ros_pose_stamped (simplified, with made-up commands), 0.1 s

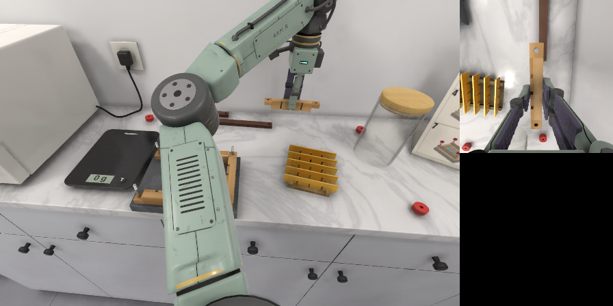R 804 -80 110, 1 0 -100, 100 1 1, 19. Base. Head 9 43. Camera 238 12 412, 73 11 -68, 15 -99 0
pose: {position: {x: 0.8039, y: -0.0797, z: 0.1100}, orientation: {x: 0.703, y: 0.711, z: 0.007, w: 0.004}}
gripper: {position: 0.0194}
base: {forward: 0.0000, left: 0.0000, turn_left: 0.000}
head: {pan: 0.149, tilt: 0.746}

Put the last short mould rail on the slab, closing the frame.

pose: {position: {x: 0.7711, y: -0.0372, z: 0.1148}, orientation: {x: 0.620, y: 0.785, z: 0.001, w: -0.001}}
gripper: {position: 0.0004}
base: {forward: 0.0000, left: 0.0001, turn_left: 0.000}
